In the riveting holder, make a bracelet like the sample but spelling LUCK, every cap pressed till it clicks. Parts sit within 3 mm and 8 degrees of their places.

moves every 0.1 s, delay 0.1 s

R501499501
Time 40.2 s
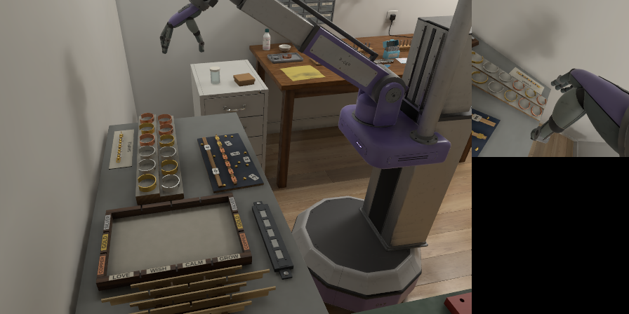C534 R458584525500600500401500485093t515490622i521603619m504605623r487605619l472601598e506547536

B496503500
B485511500
B473521500
B464528500
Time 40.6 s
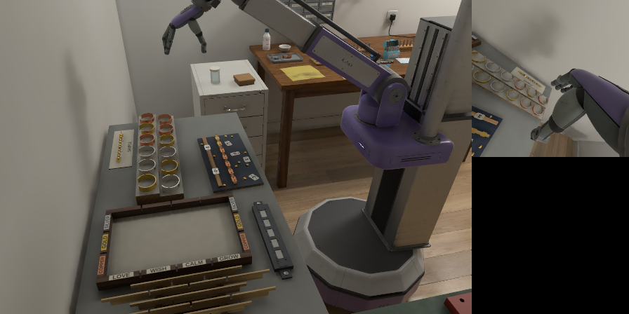C534 R462585524501600500401501485093t515490622i521603619m504605623r487605619l472601598e509547535

B462529500
B466525500
B477517500
hold
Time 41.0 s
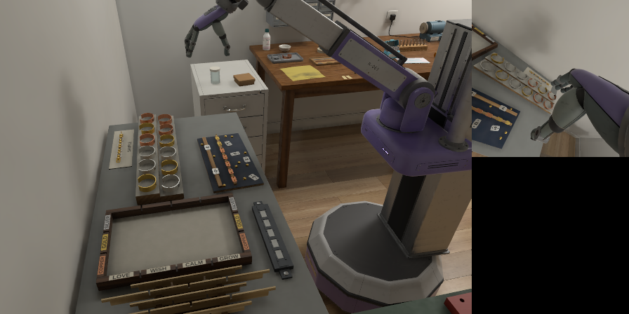C534 R480584514500600500401500485093t515490622i521603619m504605623r487605619l472601598e526547525

hold
hold
hold
hold
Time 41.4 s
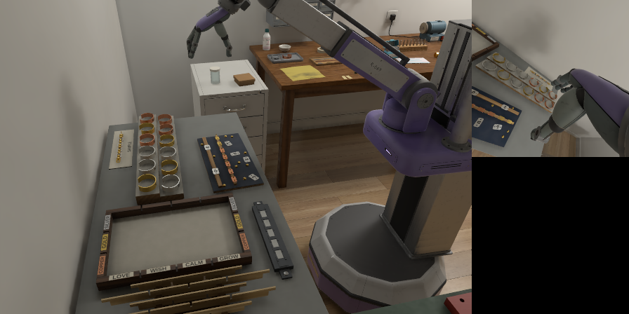C534 R480584514500600500401500485093t515490622i521603619m504605623r487605619l472601598e528547524

hold
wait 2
R501496501e500497500
R501490501e500491500
R501484501e500485500
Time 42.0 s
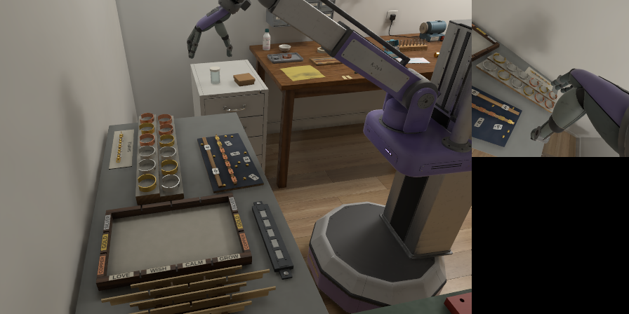C534 R480584514500600500401500485093t515490622i521603619m504605623r487605619l472601598e528547524

R501478501e500479500
R501473501e500474500
R501469501e500470500
R501468501e499470500
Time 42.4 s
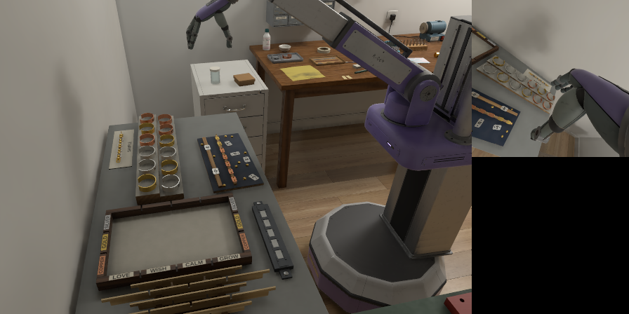C534 R480576514500600500401500485093t515490622i521603619m504605623r487605619l472601598e528539524

R501471501e500472500
R501474501e500475500
R501475501e500476500
R501475501e500476500
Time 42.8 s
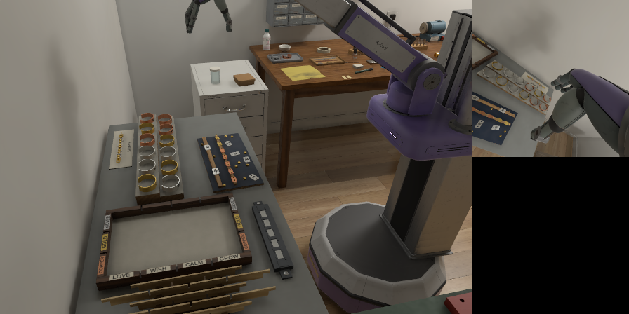C534 R480565514500600500401500485093t515490622i521603619m504605623r487605619l472601598e528528524

R501476501e500476500
R501475501e500476500
R501474501e500475500
R501474501e500475500
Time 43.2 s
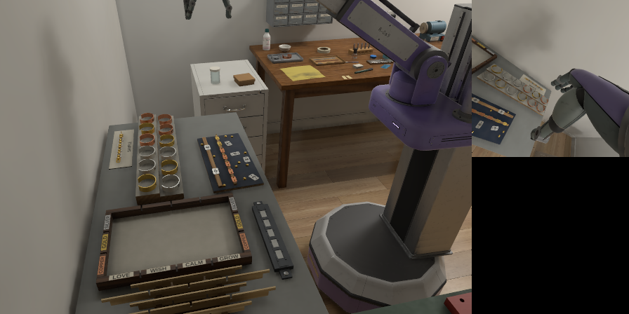C534 R480555514500600500401500485093t515490622i521603619m504605623r487605619l472601598e528518524

R501475501e500476500
R501476501e500477500
R501476501e500477500
R501477501e500478500
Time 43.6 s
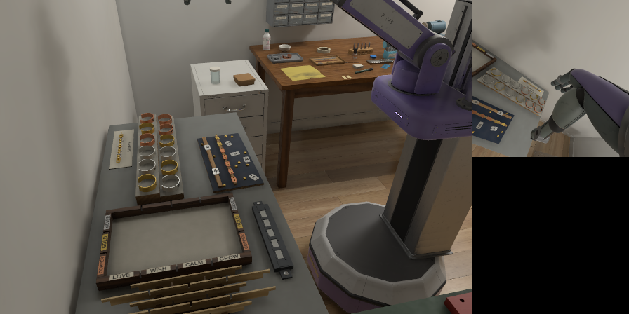C534 R480545514500600500401500485093t515490622i521603619m504605623r487605619l472601598e528508524

R501480501e499480499
R501485501e500486499
R501491501e500492499
hold
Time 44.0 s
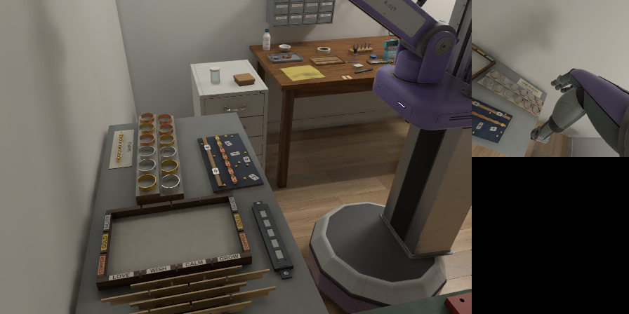C534 R480538514500600500401500485093t515490622i521603619m504605623r487605619l472601598e528501524

hold
hold
Rm500499500
Ri498500500m500485501r500493502l500498501
Ri496500500m500461494r500464501l501481507
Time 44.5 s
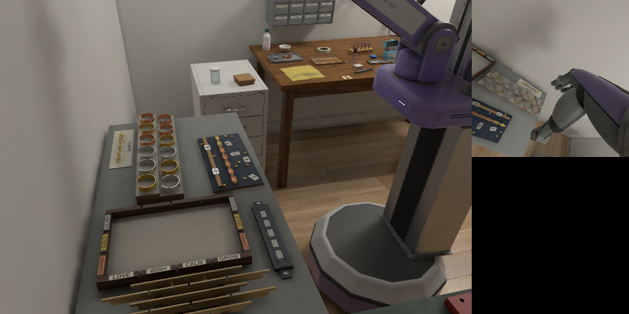C534 R480537514500600500401500485093t515490622i521603619m504604623r487605619l472601598e528500524

Ri495500500m501442477r501442485l504457503
Rm502448466r503438464l509439482
Rm502470470r504461461l509451468
Ri499500500m501489483r503483471
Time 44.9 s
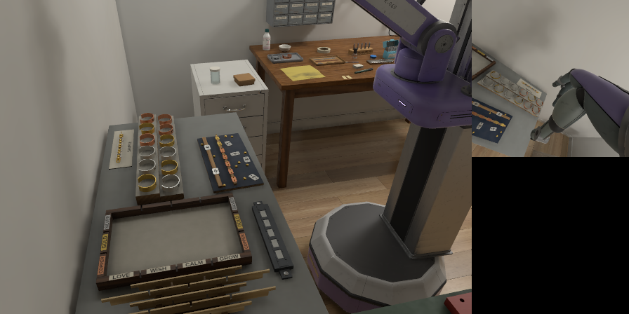C534 R480537514500600500401500485068t515490622i516603619m505542598r490540599l477548596e528500524

Rm501497493r501496487l503492484
Rr500499494l502498494
R502499497t500504500i500497501l501499497
R504499490t500508500i500494502l501500498
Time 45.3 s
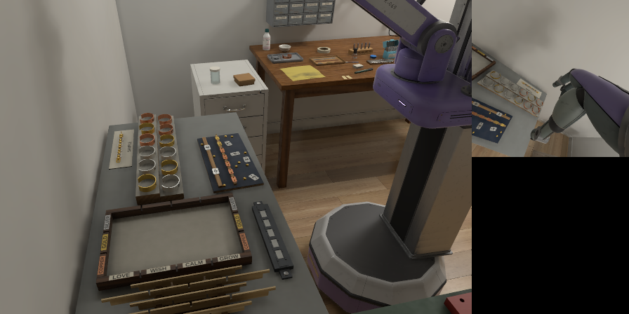C534 R480537514500600500401500485065t515490622i516603619m506537587r491532579l481532572e528500524

R509499479500499500500t500510500i500491503
R513499468t500510499i499490502
R517499458500499500500t500510496i499490497
R519499450500499500500t500511489i500490492
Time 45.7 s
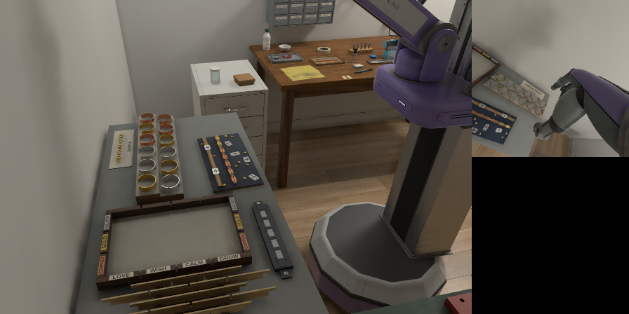C534 R483537504500600500401500484048t515502622i515593621m506537587r491532578l481532571e531500518

R521501446t500510487i500490487
R521505446499499500500t501510489i501490487
R519516451499499500500t501509492i501490491
R516530459t502510495i502490496
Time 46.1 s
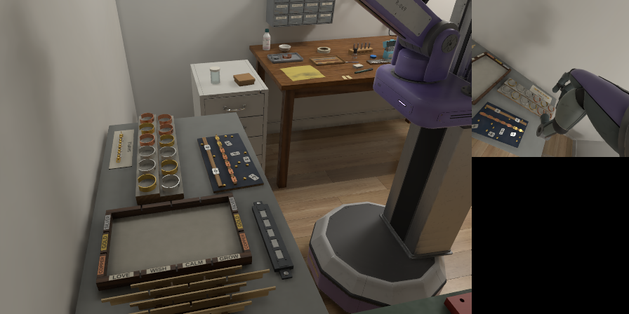C534 R491539483500600500401500483028t516515608i516579608m506537587r491532578l481532571e537501501

R513543467500498500500t501510497i501491499
R511548473t501505498
R509552479t500503499i501495499
R508554483499499500500t500502500
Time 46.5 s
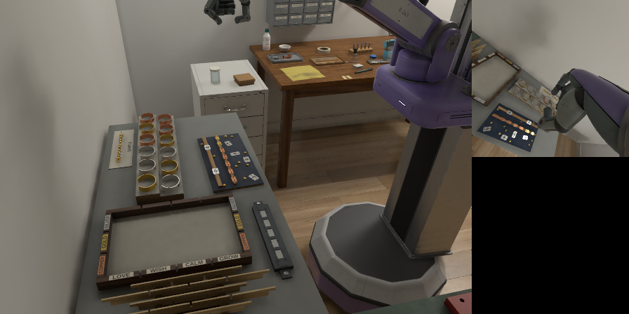C534 R496556470500600501402500481013t517525604i517569606m507536587r491532578l481532571e542515489

R507556485t500502500
R506556487t500499500
R505557489500499500500t500503498i500494498m500499498r500499498l501500498
R505556491t500501500i500500501m499500500r500499500l501500500
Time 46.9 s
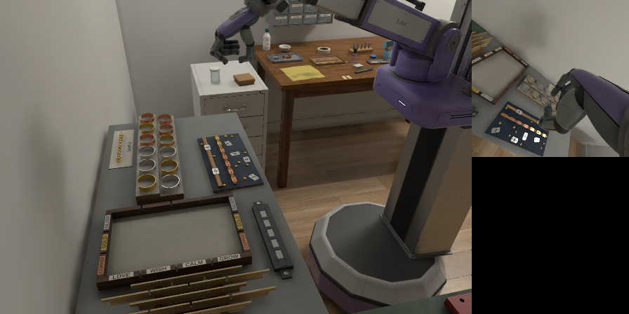C534 R498578463500600500402500480010t517526604i518567605m507536587r491532578l481532571e545534484

R504556492t500503499i500498499l501500500
R504556494499499500500t500500501i499503501m500500501
R503557495
R503557495
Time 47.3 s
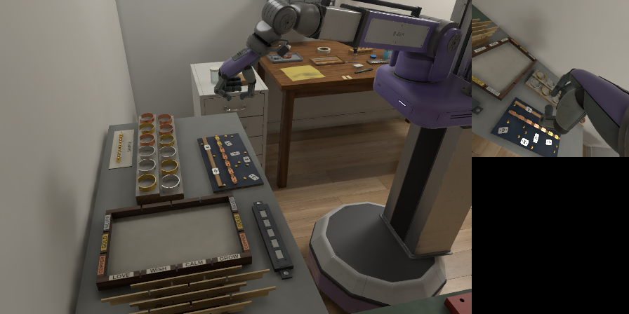C534 R499601460500600500402500479007t517529603i518566605m506536587r491531578l481532570e547553481

R503557496500499500500i500501500
R503557497
R502554499500499500500
R501551500
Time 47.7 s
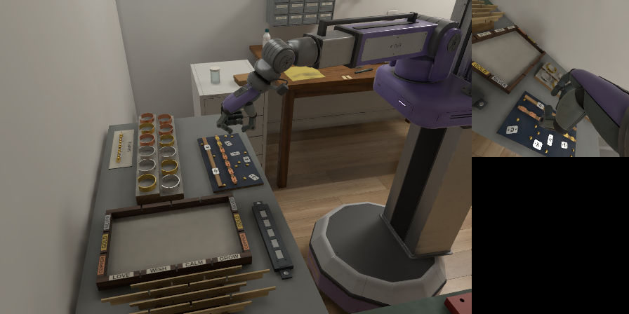C534 R500624458500600500403501478008t517528604i518567605m506536587r491531578l481532570e548572480

R501542500500499500500
R501531501
R501520501
R500512502
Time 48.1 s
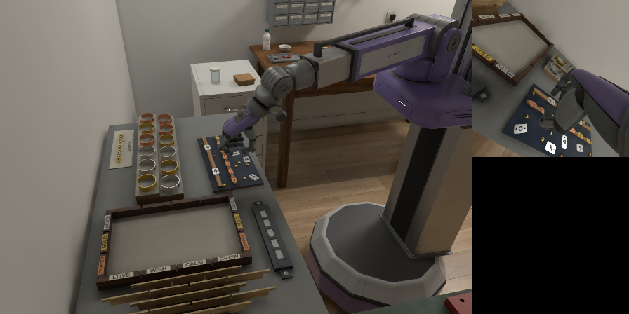C534 R500640458501600501403501477008t517528604i518567605m506536587r491531578l481532570e548587480

R500504501
hold
R501499501
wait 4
R501498502
hold
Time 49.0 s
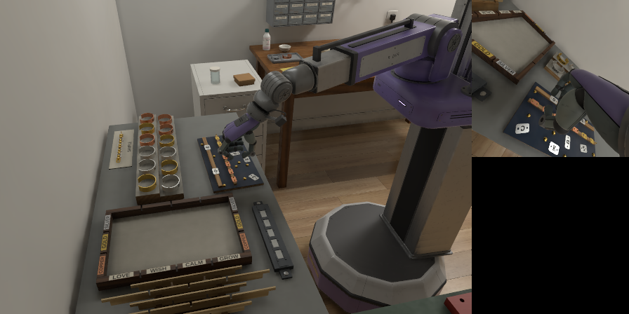C534 R500642458501600501403501477008t517528604i518567605m506536587r491531578l481532570e548589480

hold
hold
R497503500
R494509498t500503499i500497499m500500499r500500498l501500500
R494520498499501501500t500501500i500499500m500501500r500500499
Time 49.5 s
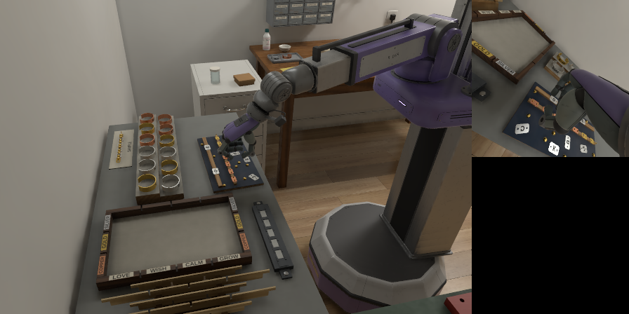C534 R500643458501600501403501477008t517529604i518567605m506536587r491531578l481532570e548590480

R497530499t500503499i500498499m500500499
R499531500t500499501i500501501m500500501
R500525501500501500500
R500515501
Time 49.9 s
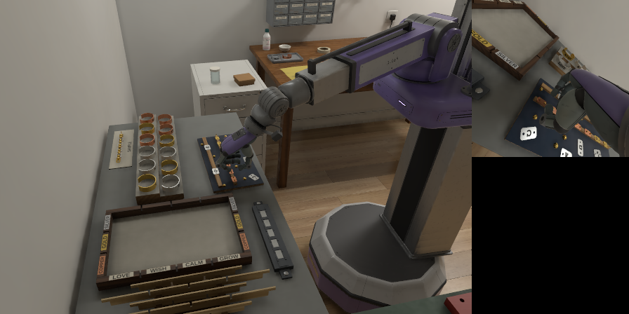C534 R498654457500600500403500477006t517530604i518566605m506536586r491531578l482532570e546598479

R500507501500501500500
R501503501
hold
hold
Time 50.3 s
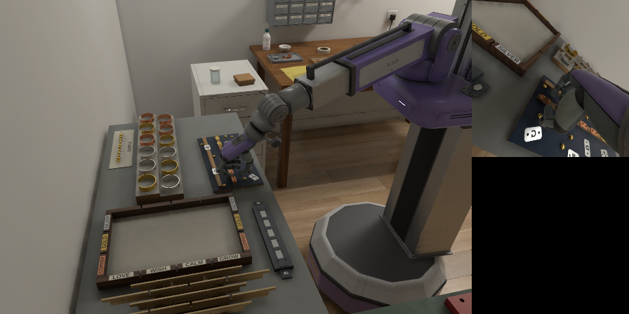C534 R498657457500600500402500479007t517529604i518566605m506536587r491531578l482532570e546602479

hold
R498502499500498500500
R497505497500496500500
R497506497
R499504499
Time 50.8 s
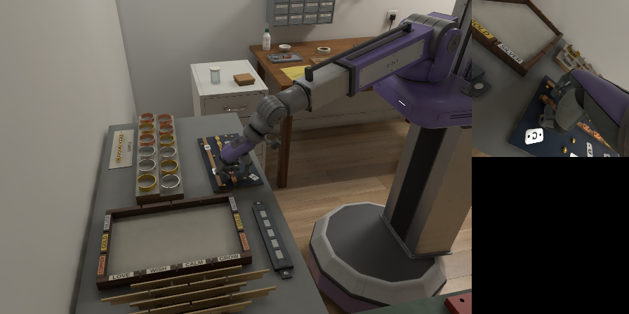C534 R497659456500600500403500475007t517529604i518566605m506536587r491531578l482532570e545603478

hold
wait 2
Rt500504499i500496499
Rt500505500i500495499
hold
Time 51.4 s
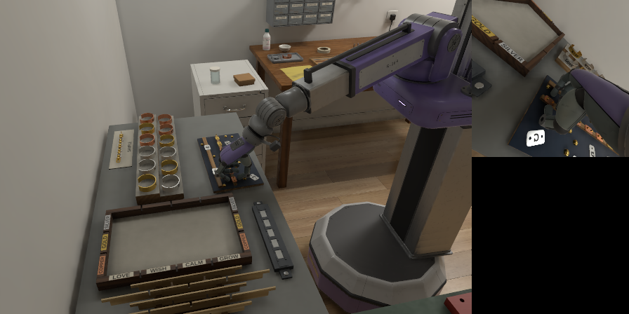C534 R497660455500600500403500475006t517530604i518566605m506536587r491531578l482532570e545604478

Ri501495499
Ri500495499
Rt500502499i500495499
Rt500503499i500496499
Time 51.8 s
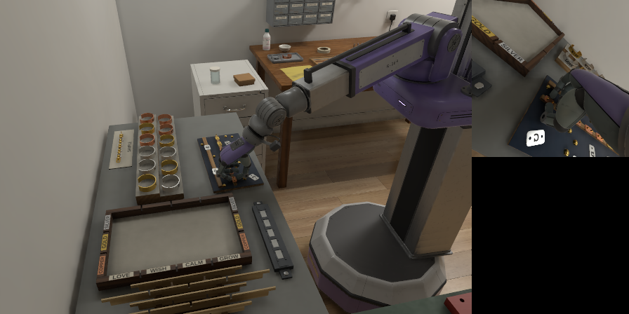C534 R497660455500600500403500475000t517534604i519559604m506536587r491531578l482532570e545604478

Rt500500499i500499499
Ri500499499m500499497r500500497l501500499
Rt501501499i501498499m500499496r500499496l501500497
Rm500498496
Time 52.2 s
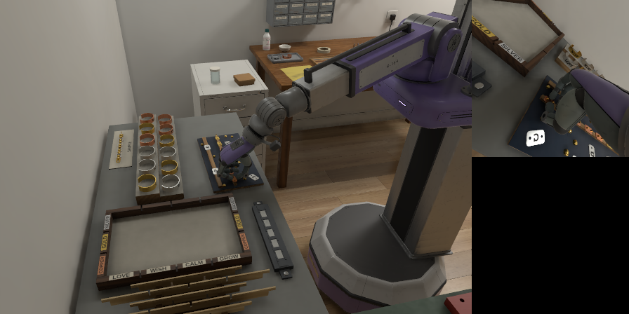C534 R497660455500600500403500475000t517535604i519557603m506536587r491531578l482532570e545604478

Rm500499496r500499496l501500497
R500497501i500498499m500499497
R500495501r500500497
R501492501m500500498
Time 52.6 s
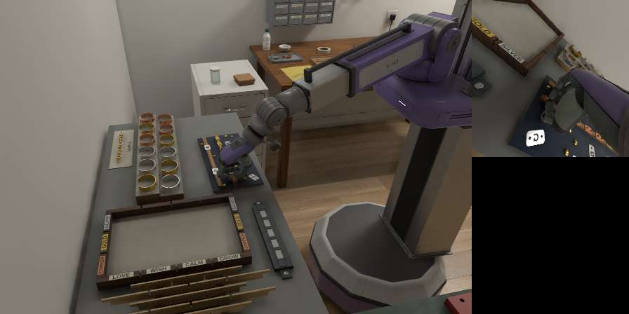C534 R497659455500600500403500475000t518535604i520557603m507534581r491530573l482532566e545604478

R501490501
R501491501
hold
hold
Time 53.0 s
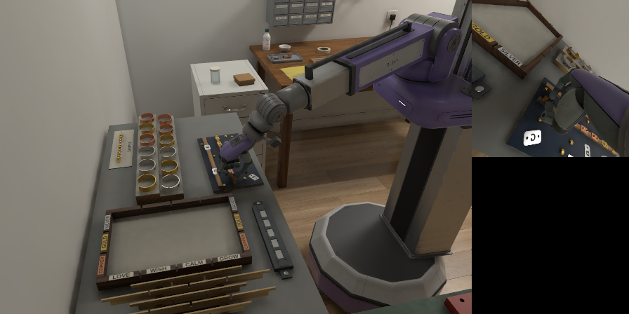C534 R497656455500600500403500475000t518535604i519557603m507534580r492530573l482532565e545602478

hold
R502494497
R504490491499500499500
R509488478
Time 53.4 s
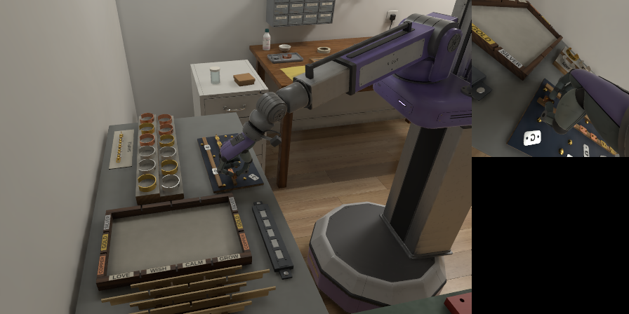C534 R498655454500600500403500475000t518535604i519557603m507534580r492530573l482532565e545601478

R514489466499501498500
R519492454
R521496448499501498500
R523498444
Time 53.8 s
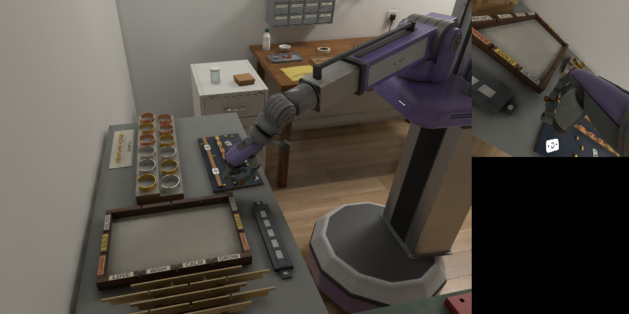C534 R503652440502600499403502476000t518535604i519557603m507534580r492530573l482532565e548597467

R523498442499501499500
R523498443499501499500
R523499443499501498500
R523500444499501498500
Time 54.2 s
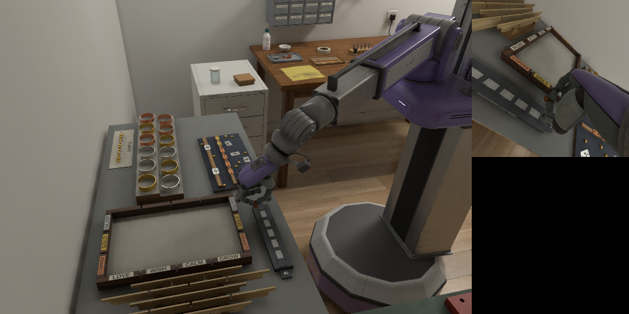C534 R512652417504600499403503478000t518535604i519557603m507534580r492530573l482532565e554597448

R523501444499501498500
R522504447t498501499l501500500
R519507453498501499500
R514510466498501499500
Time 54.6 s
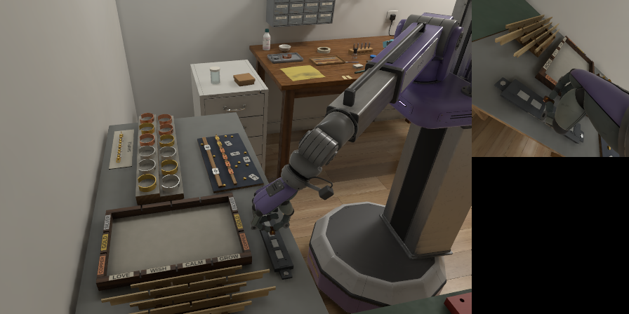C534 R521653395506600498402505479000t517535604i519557603m507534580r492530573l482531565e559598428

R509511478498501498500
R505509490
R502506497
hold
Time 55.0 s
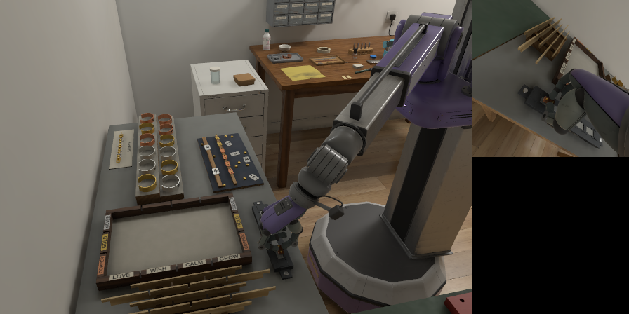C534 R524657387508600496402507480000t517535604i519557603m507534580r492530572l482531565e561601418

R500500501
hold
hold
R501502500
R502504500500501500500
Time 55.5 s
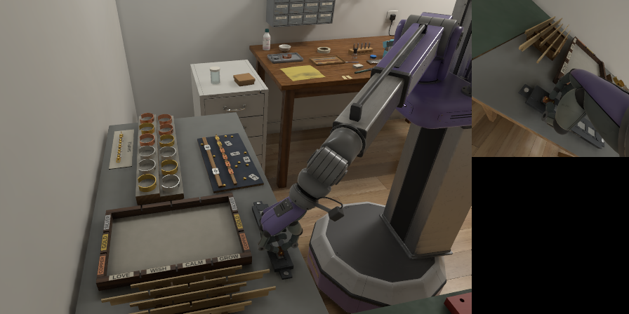C534 R524658387508600496402507480000t517535604i519557603m507534580r492530572l482531565e561602418

R502505500
R501503501
R500501502
R499500503
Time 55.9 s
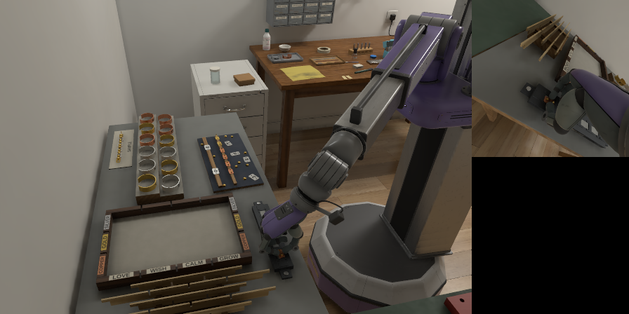C534 R524660387508600496402507481000t516535604i519557603m507534580r492530572l482531565e562604418

R498499503t501501499
R497499502
hold
hold
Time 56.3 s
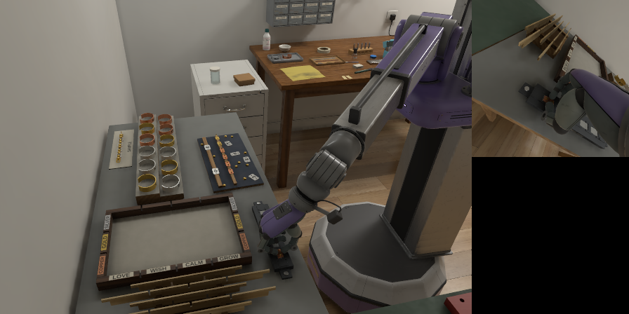C534 R523660387508600496402507481000t518535604i519557603m507534580r492530572l482531565e561604418

hold
Ri500499500
Rt499500500i500501500r500500499l499500500
Rt500499500r500500499l499500500
Rr500500501l501500500
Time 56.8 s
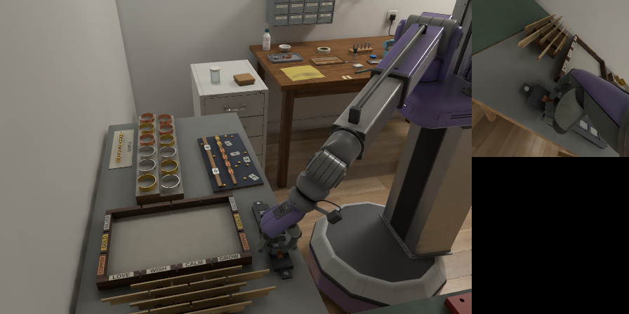C534 R523660387508600496402507481000t518535604i519557603m507534580r492530572l482531565e561604418

Rt500498500i500501500r500500501l501500500
Rt500498500i500502501
Rt500494500i499505501
Rt500494501i498509502m500501503r500500502l500501502
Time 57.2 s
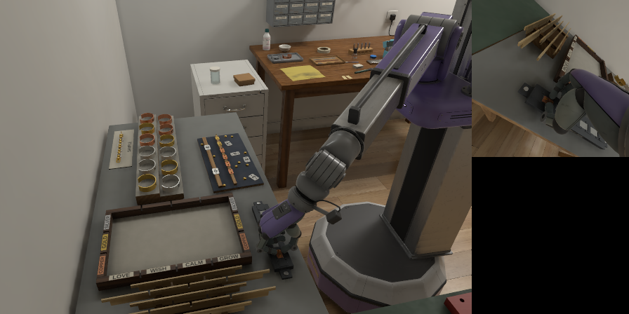C534 R523660387508600496402507481000t518533604i519558603m507534580r492530573l482531565e561604418

Rt500497500i498510502r500501503
Ri499506501m500501503l500501502
Ri499504501m500501503r500501503l500500504
R500498501
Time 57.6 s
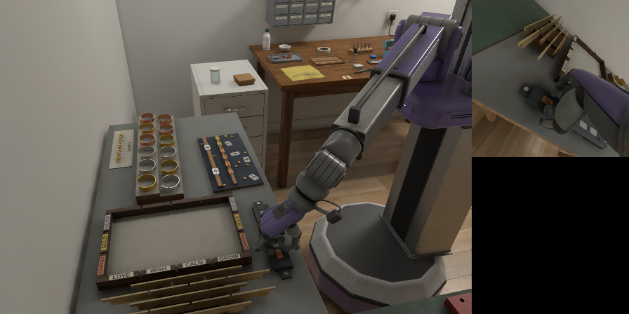C534 R523660387508600496402507481007t518529604i518566604m507535583r492531576l482532567e561604418

R502495501502500502500m500501502l500500503
R505491503503499506500i499502501m500500502
R506491503504498508500i500499500
Ri500498500m500500502
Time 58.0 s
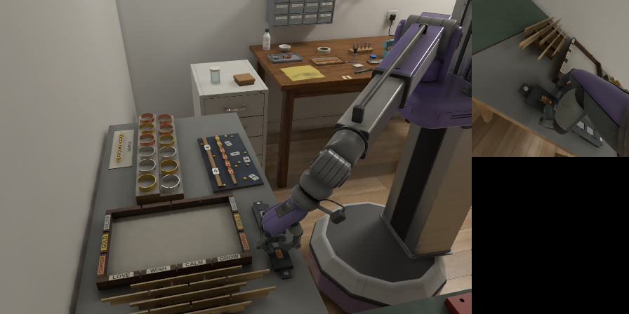C534 R524658388503600499402503480008t518529604i517568605m507536585r492531578l482532570e563603418

hold
hold
hold
R499494505
R497489511
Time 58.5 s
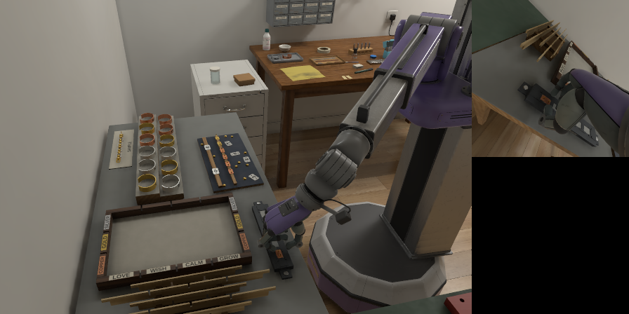C534 R524657388500600500402500479007t518529604i518566605m507536587r492531578l482532570e565603418

R493486523
R488487535
R483490547500499500500
R481493554
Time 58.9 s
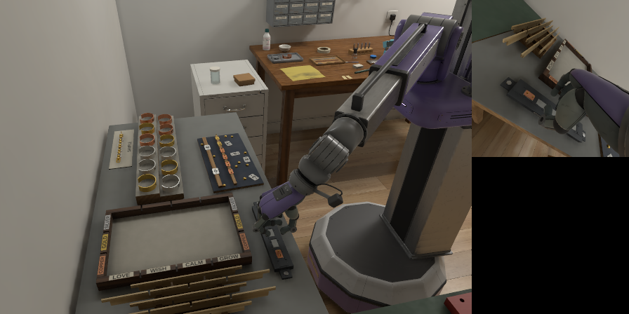C534 R521653398500600500402500479007t518529604i518566605m507536587r492531578l482532570e563599425

R480496557
R479498558500499500500
R479499557
R479499557
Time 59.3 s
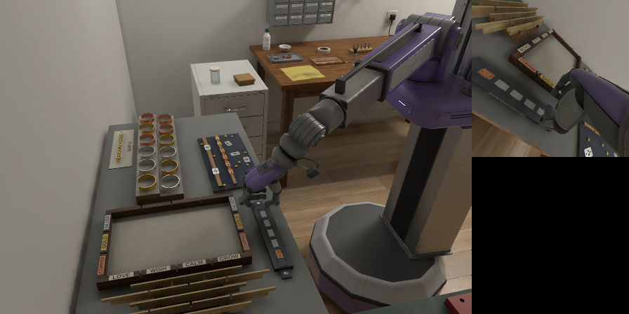C534 R513652420500600500403500477007t518529604i518566605m507536587r492531578l482532570e558598444

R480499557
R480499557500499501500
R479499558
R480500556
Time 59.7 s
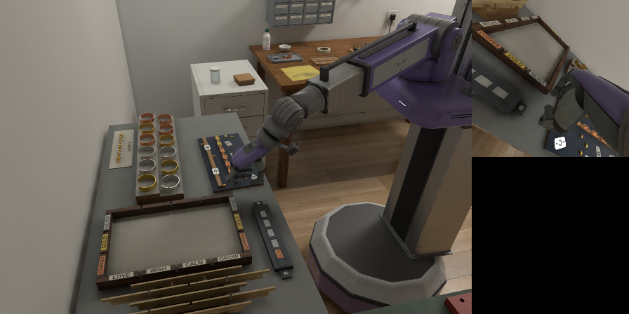C534 R505652442500600500403500476007t518529604i518566605m507536587r492531578l482532570e552598464

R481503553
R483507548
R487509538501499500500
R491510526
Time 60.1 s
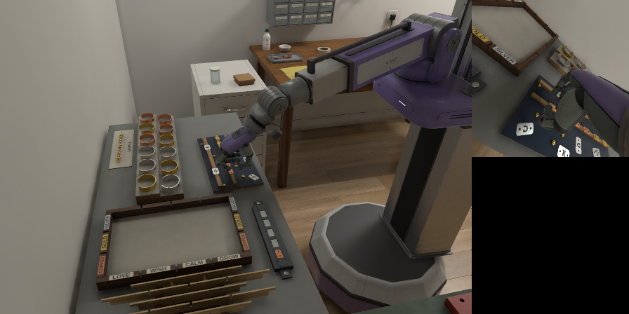C534 R497654461500600500403500476007t518529604i518566605m507536587r492531578l482532570e546599482

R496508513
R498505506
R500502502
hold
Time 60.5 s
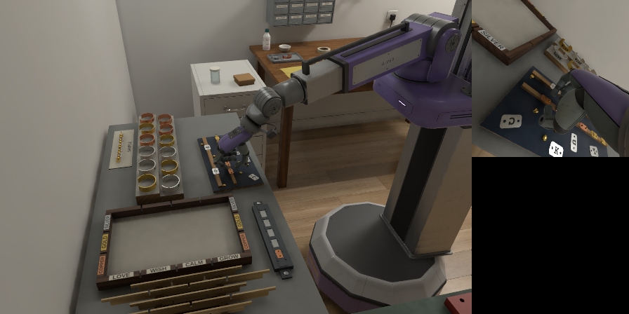C534 R496657466500600500403500475007t518529604i518566605m507536587r492531578l482532570e544602487

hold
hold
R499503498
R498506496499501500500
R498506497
